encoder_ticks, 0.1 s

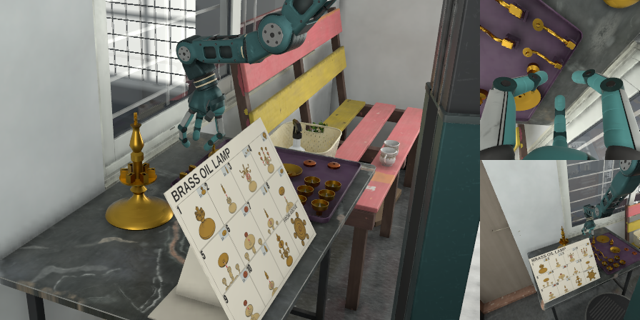R joints 26 32 48 -5 -106 -10, 484 -198 116, 23 -7 -97, 93 -26 24, 44, tips 0 -30 152, 26 15 153, -26 15 153. Torso joints 794. Base. Camera 201 1290 718, 10 -91 -40, -99 -12 3
2341,2410,2597,1996,847,1931,44,0,-30,152,26,15,153,-26,15,153,794,0,0,2048

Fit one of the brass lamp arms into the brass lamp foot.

2341,2409,2601,1996,845,1931,44,0,-30,152,26,15,153,-27,15,152,770,0,0,2048
